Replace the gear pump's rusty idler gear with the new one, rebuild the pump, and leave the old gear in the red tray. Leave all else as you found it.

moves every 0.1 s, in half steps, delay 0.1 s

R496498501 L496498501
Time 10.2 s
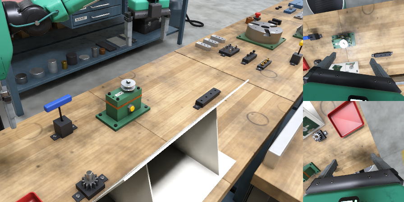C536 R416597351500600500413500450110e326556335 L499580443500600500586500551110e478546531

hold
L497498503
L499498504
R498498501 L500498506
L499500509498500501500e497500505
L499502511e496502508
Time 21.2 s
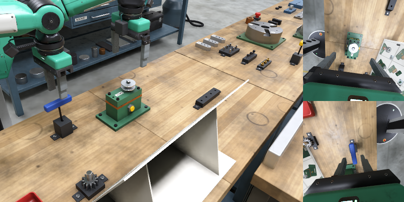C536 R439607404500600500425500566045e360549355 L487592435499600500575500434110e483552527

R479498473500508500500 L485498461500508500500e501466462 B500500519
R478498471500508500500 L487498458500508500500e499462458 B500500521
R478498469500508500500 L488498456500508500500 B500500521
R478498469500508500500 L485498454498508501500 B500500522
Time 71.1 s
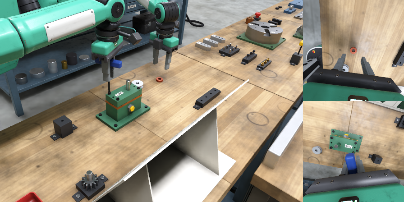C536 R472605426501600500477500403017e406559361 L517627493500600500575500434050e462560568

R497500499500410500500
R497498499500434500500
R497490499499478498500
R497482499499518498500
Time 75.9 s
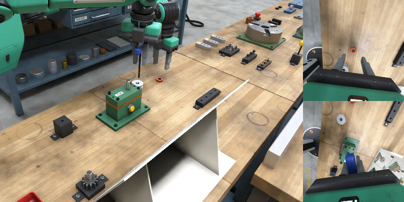C536 R495596437500600500598500478017e410541397 L517627493500600500575500434050e462560567

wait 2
R497502499500510500500
R497506499500520500500
R496514499500532500500
R496520499500542500500
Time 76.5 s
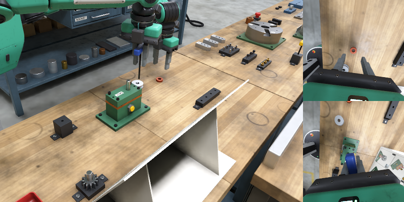C536 R495597437500600500595500468017e410541397 L517627493500600500575500434050e462560567

R496522499500546500500
R496522499500544500500
R496522499499530498500
R496520499499518498500
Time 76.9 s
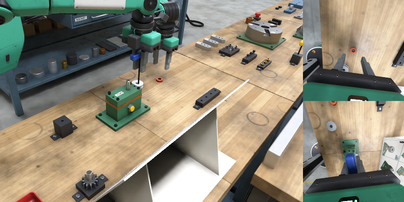C536 R495602437500600500580500440017e411542397 L517627493500600500575500434050e462560567

R495518497
R497514499
hold
hold
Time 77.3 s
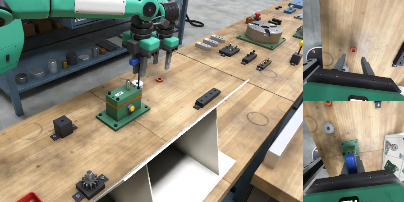C536 R495606437501600499577499436017e411543396 L517627493500600500575500434050e462560567

R496500499500474500500
R496500499500446500500
R496500499501420502500
R496500499501404502500
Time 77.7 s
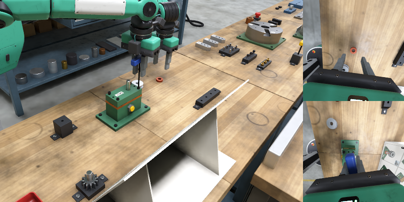C536 R495606437501600499590499457017e411543396 L517627493500600500575500434050e462560567

R496500499500396500500
R496500499500396500500
R496500499500394500500
R497500499501394502500e507518502
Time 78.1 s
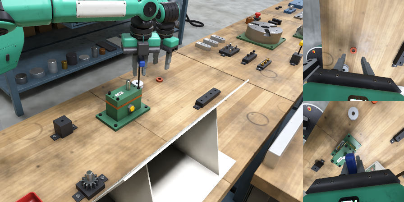C536 R495606437501600499595499530017e412546394 L517627493500600500575500434050e462560567

R496500499501394502500
R496500499500396500500
R496500499500396500500
R496500499501396502500
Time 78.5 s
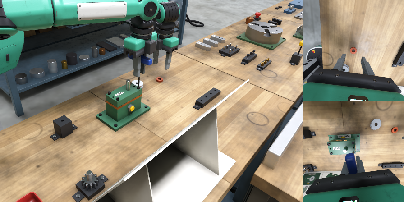C536 R495606437501600499548500588017e413549392 L517627493500600500575500434050e462560567

R496500499501394502500
R496500499500394500500
R496500499500394500500
R496500499500396500500
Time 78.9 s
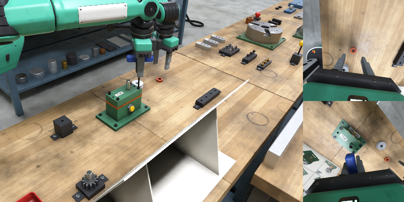C536 R495606437501600499473501596017e414552391 L517627493500600500575500434050e462560567

R496500499501394502500
R496500499501394502500
R496500499500396500500
R494500500500396500500
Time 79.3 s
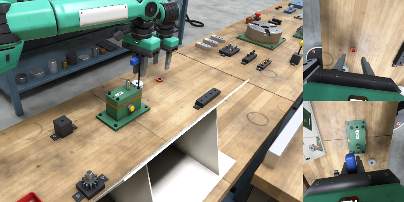C536 R495606437501600500414501551017e415554390 L517627493500600500575500434050e462560568

R496500499501394502500
R496500499501394502500e502510508
R496500499500396500500
R496500499500396500500
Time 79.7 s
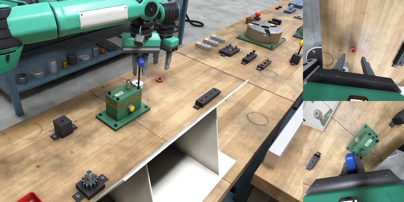C536 R495606437501600500403501477017e415556389 L517627493500600500575500434050e462560567

R496500499500394500500
R496500499501394502500
R496500499500396500500
R496500499500398500500
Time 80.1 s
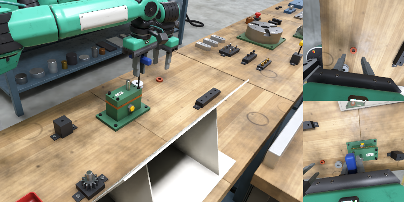C536 R495606437501600500445500416017e415558389 L517627493500600500575500434050e462560568

R496500499500410500500
R496498499501430502500
R496492499501460502500
R496484499500490500500
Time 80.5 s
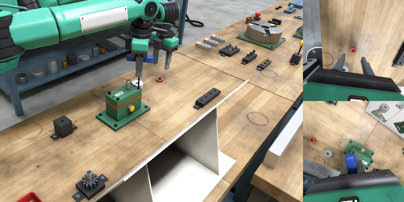C536 R495606437500600500500500400017e416560388 L517627493500600500575500434050e462560568

R496482499500524500500
R496488499500554500500
R496496499500580500500
R497498499500598500500
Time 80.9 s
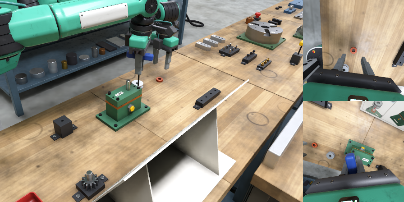C536 R495604437500600500475500403017e415558389 L517626493500600500575500434050e462560568

R497498499500608500500
R496496501499610498500
R496496501499610498500e496488508
R497498499501610497500
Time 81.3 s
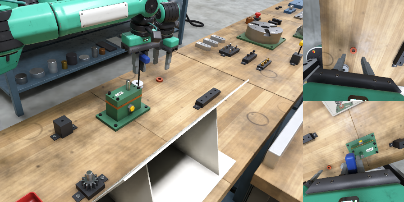C536 R495604437500600499414500449017e415557390 L517627493500600500575500434050e462560568

R497498499502610499500
R497498499500610500500
R497498499500610500500
R496498499500610500500
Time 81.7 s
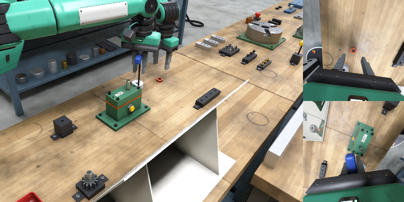C536 R495604437500600500404500528017e414554390 L517627493500600500575500434050e462560568

R496496499500608500500
R496498499500610500500
R497498499499610498500
R497498499499610498500e498488513
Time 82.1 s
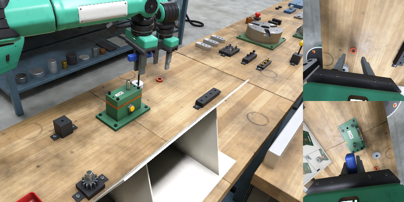C536 R495604437500600500453500588017e414553391 L517627493500600500575500434050e462560568

R496496499500610500500
R496496499500610500500
R497496497500610500500
R497498497500610500500
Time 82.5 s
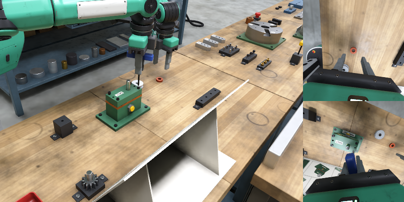C536 R495604437501600499532500595017e413549392 L517627493500600500575500434050e462560568

R497498497500610500500
R496498499500610500500
R496498499500610500500
R496498499500610500500
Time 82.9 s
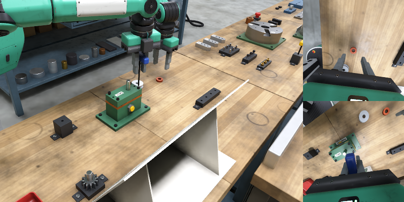C536 R495604437500600500591500542017e412547393 L517627493500600500575500434050e462560568

R496498499500610500500e497486518
R496498499500608500500
R496500499500592500500
R496504499500570500500
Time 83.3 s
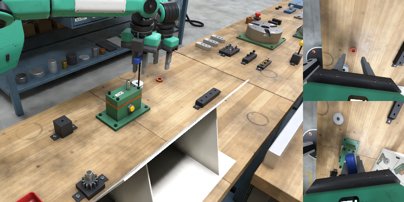C536 R495604437500600500594500465017e411543396 L517627493500600500575500434050e462560567

R497504499500540500500
R497504499
R496506499
R495506497
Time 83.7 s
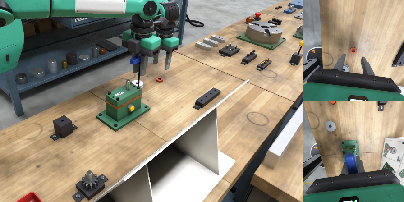C536 R495605437500600500582500443017e411543397 L517627493500600500575500434050e462560567

hold
hold
hold
R496500499500474500500
R496500499500444500500
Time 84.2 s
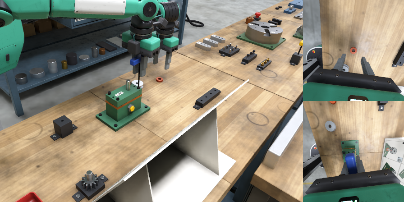C536 R495606437500600500582500443017e411543396 L517627493500600500575500434050e462560567

R497500499500416500500
R497500499500398500500
R496500499500390500500
R496500499500390500500
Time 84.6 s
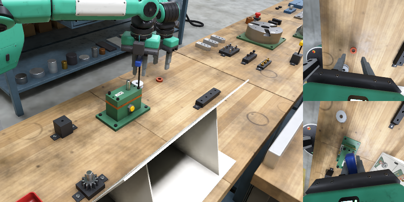C536 R495606437500600500600500495017e412545394 L517627493500600500575500434050e462560567

R496500499500390500500
R496500499500390500500
R496500499500390500500
R496500499501390502500
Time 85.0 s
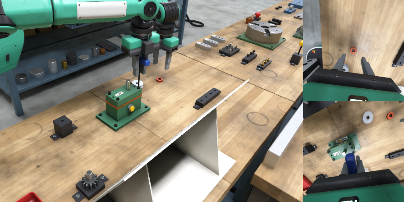C536 R495606437501600499573500569017e413548392 L517627493500600500575500434050e462560567

R496500499501388502500
R496500499501388502500
R496500499500388500500
R496500499500390500500e506514505
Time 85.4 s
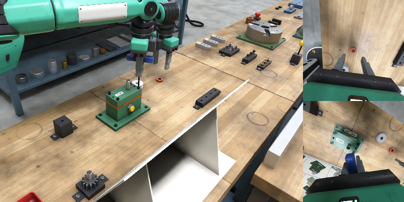C536 R495606437501600499500501600017e414552391 L517627493500600500575500434050e462560568

R496500499501390502500
R496500499501390502500
R496500499500390500500
R494500500500388500500
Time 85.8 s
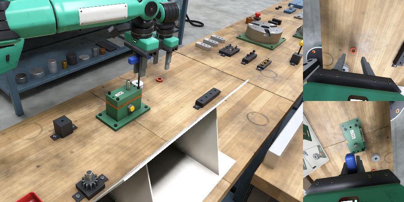C536 R495606437501600499428501569017e414554390 L517627493500600500575500434050e462560568

R496500499501390502500
R496500499501390502500
R496500499501390502500
R496500499500388500500
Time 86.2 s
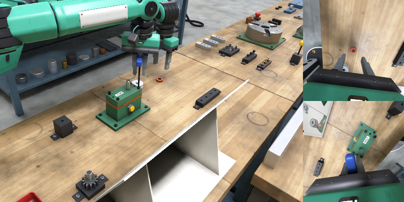C536 R495606437500600499400500495017e415556390 L517627493500600500575500434050e462560568

R496500499500390500500
R496500499500390500500
R496500499501388502500
R496500499501392502500
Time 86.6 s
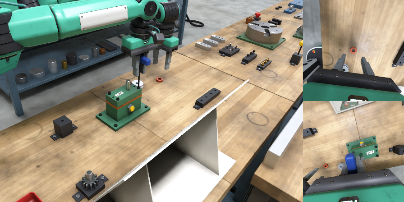C536 R495606437501600499435500424017e415558389 L517627493500600500575500434050e462560567

R496500499501408502500e500504506
R496498499502430499500
R496492499500460500500
R496484499501488502500
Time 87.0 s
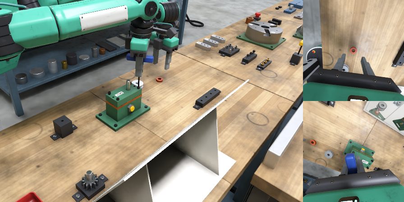C536 R495606437501600500496500400017e415559388 L517627493500600500575500434050e462560567

R496482499501524502500
R496488499500556500500
R496496499499582498500
R497498499499600498500
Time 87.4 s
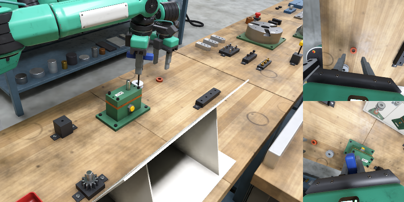C536 R495604437500600500483500401017e415558389 L517626493500600500575500434050e462560568

R497498499500608500500
R496496499502608499500
R496498499500610500500
R497498499500610500500
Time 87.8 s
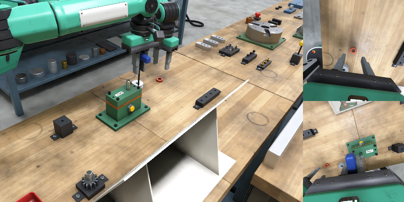C536 R495603437500600500419500441017e415556389 L517627493500600500575500434050e462560568

R498498501500610500500
R497498499499608498500
R496496499499610498500
R496496499500612500500
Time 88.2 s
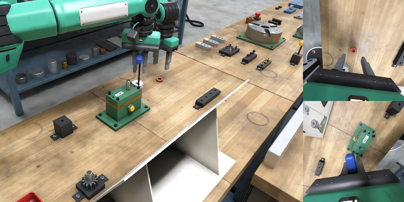C536 R495604437500600500401500517017e415555390 L517627493500600500575500434050e462560568

R497498499500610500500e498492513
R497498499500610500500
R497498499499608498500
R496498499499610498500
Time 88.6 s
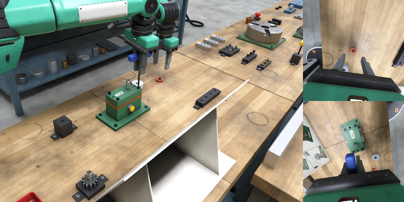C536 R495604437500600500445500584017e414552391 L517627493500600500575500434050e462560568

R496498499500608500500
R497496497500610500500
R497496499500608500500
R496496499500610500500
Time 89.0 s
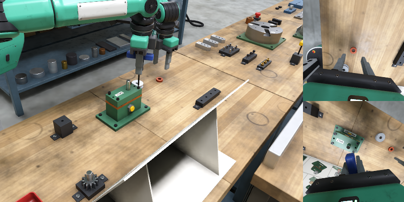C536 R495604437500600500522500597017e413550392 L517627493500600500575500434050e462560568

R496498499500610500500e497488516
R497498497499610498500
R495498497500610500500
R496498499500608500500
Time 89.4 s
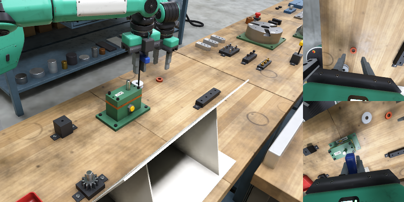C536 R495603437501600499586500551017e412546394 L517627493500600500575500434050e462560568

R497498499500608500500
R496498499500608500500
R496500499500592500500
R496502499500572500500
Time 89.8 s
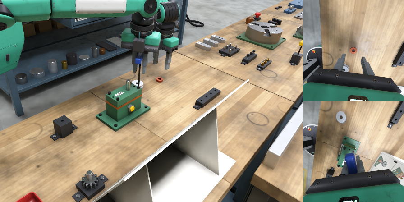C536 R495604437500600500596500474017e411544395 L517627493500600500575500434050e462560567

R496504499500540500500
R495506497500514500500
R496506499
R496506499
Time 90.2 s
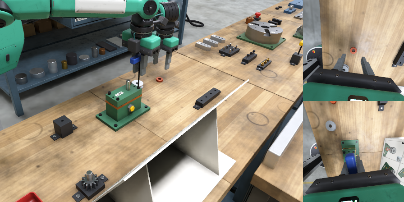C536 R495605437500600500582500443017e411543396 L517627493500600500575500434050e462560567

R496504499500500500500
hold
hold
R497500499500472500500
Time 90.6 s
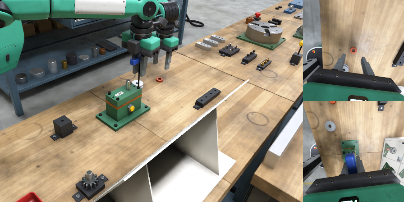C536 R495606437501600500582499443017e411543396 L517627493500600500575500434050e462560567

R497500499500442500500
R497500499500418500500
R496500499500400500500
R496500499500390500500
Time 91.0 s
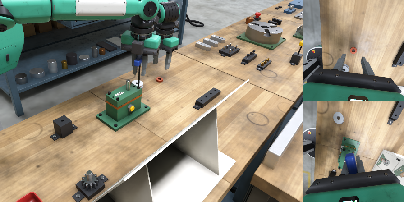C536 R495606437500600500599500485017e412545395 L517627493500600500575500434050e462560567

R496500499500390500500
R496500499500390500500
R496500499501388502500e507518502
R497500499501388502500
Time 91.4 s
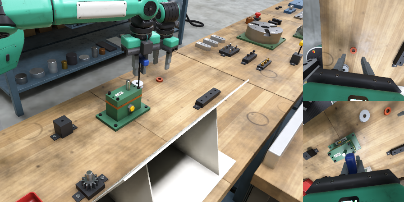C536 R495606437501600499579500561017e413548393 L517627493500600500575500434050e462560567

R496500499500390500500
R496500499502390499500
R496500499503390501500
R496500499501390502500
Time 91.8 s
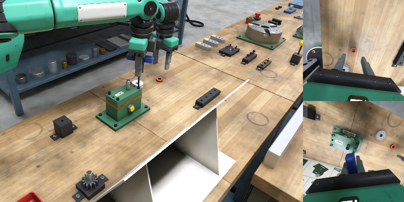C536 R495606437501600500510500600017e413550391 L517627493500600500575500434050e462560568

R496500501500390500500
R496500501500390500500
R496500499500390500500
R496498499502390499500
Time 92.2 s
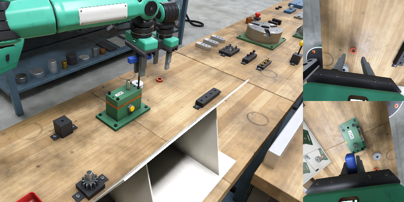C536 R495606437501600499435501576017e414553391 L517627493500600500575500434050e462560568

R496498499503388501500
R496498499501390502500
R496498499500390500500
R496498499500390500500e502508506
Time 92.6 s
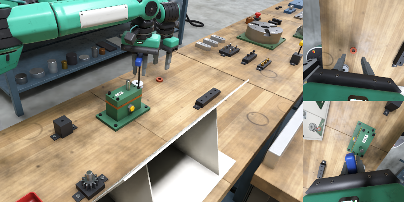C536 R495606437500600500400500504017e415556389 L517627493500600500575500434050e462560568

R496498499500392500500
R496498499500392500500
R496498499501390502500
R496498499501390502500
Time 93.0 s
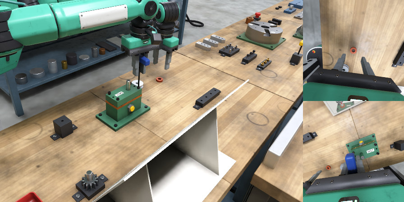C536 R495606437501600499427500431017e415557389 L517627493500600500575500434050e462560568

R496498499500392500500
R496498499500408500500
R496498499500428500500
R496492499500460500500
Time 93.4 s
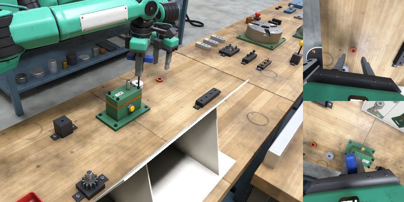C536 R495605437501600499491499400017e416559389 L517627493500600500575500434050e462560568

R496484499500490500500
R496482499500526500500
R496488499500554500500
R496496499502582499500
